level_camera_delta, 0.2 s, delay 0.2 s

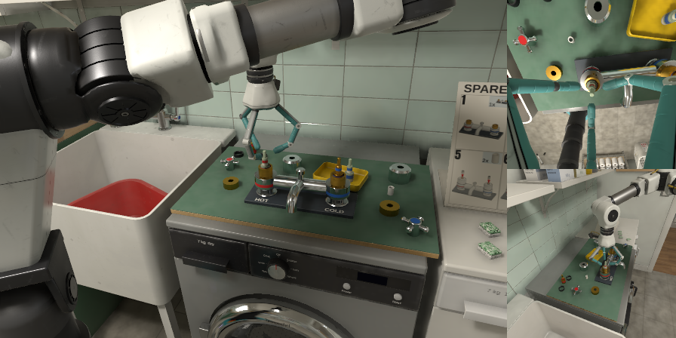R 1 418 806, 0 100 0, 55 0 -83, 44, tips 0 -28 167, 24 14 168, -24 14 168. Base. Camera 1383, -3 48 88, 100 6 0

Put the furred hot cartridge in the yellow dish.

R500508499500500500499t500500500i500500500m500500500 B500500500
